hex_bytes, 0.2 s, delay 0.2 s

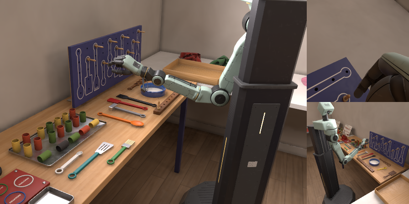R -198 502 1515, -88 28 39, -41 -86 -30, 12, tips 19 34 149, 20 78 150, 8 52 90, -13 49 80. Base. Camera 744, 2 42 91, 100 -5 0

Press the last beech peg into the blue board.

81C6636D6A268A489EE66800800800800800800800800800800800800800800800
